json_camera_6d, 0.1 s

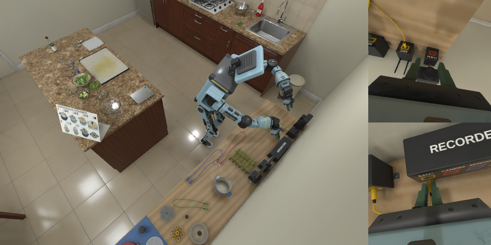R 913 147 1756, 42 78 45, -72 59 -35, 11. L 1044 -140 1783, 40 77 49, 73 -60 34, 44. Base. Camera 1643, -2 -52 -85
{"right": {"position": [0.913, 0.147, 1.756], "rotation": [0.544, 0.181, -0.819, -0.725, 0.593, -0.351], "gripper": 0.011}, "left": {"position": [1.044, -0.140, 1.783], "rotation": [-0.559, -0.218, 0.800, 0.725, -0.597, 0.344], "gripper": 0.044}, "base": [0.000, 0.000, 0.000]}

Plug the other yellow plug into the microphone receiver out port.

{"right": {"position": [0.918, 0.152, 1.753], "rotation": [0.542, 0.177, -0.822, -0.725, 0.593, -0.351], "gripper": 0.000}, "left": {"position": [1.045, -0.140, 1.783], "rotation": [-0.559, -0.219, 0.800, 0.726, -0.595, 0.344], "gripper": 0.044}, "base": [0.000, 0.000, 0.000]}
